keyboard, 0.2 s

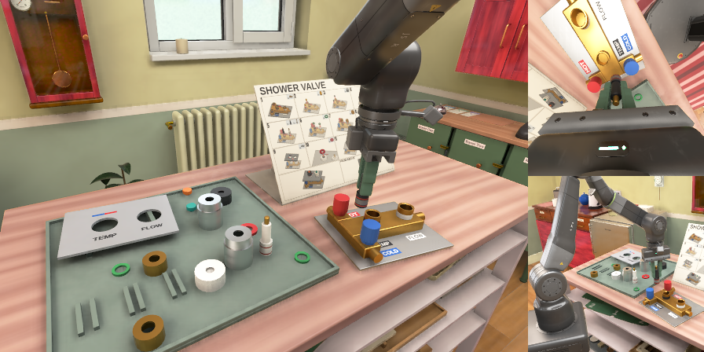R 200 284 534, 0 100 0, -5 0 -100, 16. Base. Camera 418, 1 45 89, 100 -3 0

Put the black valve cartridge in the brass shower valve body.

> d26 f11 w17 x16
